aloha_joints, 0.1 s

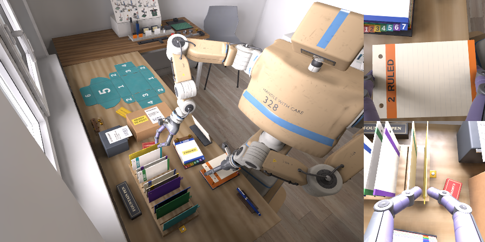R joints 103 50 -122 118 -57 -39 -104, 464 -360 111, 56 -14 -82, -25 -97 0, 8, tips 0 -12 146, 0 12 147. L joints 71 -7 -84 75 -69 -12 148, 314 -97 52, -11 -40 -91, -96 27 0, 126, tips 0 80 142, 0 -80 142. Torso joints 425. Base. Camera 861 110 914, -52 -45 -72, -70 71 7
[1.232, -0.114, -1.473, 1.304, -1.212, -0.204, 2.587, 1.00, 0.000, 0.080, 0.142, 0.000, -0.080, 0.142, 1.799, 0.880, -2.132, 2.051, -0.996, -0.683, -1.822, 0.06, 0.000, -0.012, 0.146, 0.000, 0.012, 0.147, 0.425, 0.000, 0.000, 0.000]

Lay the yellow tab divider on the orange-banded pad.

[1.221, -0.114, -1.482, 1.292, -1.196, -0.211, 2.571, 1.00, 0.000, 0.051, 0.150, 0.000, -0.032, 0.150, 1.797, 0.884, -2.133, 2.051, -0.991, -0.685, -1.828, 0.00, 0.000, -0.008, 0.146, 0.000, 0.007, 0.147, 0.425, 0.000, 0.000, 0.000]
